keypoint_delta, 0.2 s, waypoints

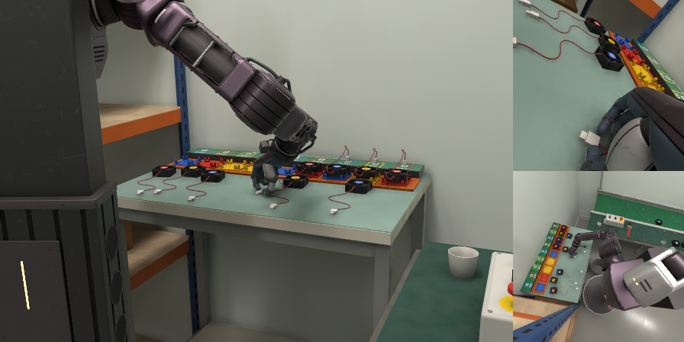R 1 376 1237, -14 99 -3, -49 -5 87, 8, tips 15 25 90, 15 54 91, 5 36 62, -8 34 56, -18 33 50. Base. Camera 379, -1 25 97, 100 3 0

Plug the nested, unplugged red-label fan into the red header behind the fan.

R500505500499500503503501495t500502500i500498500m500500499r500500500l501499499 B500500500
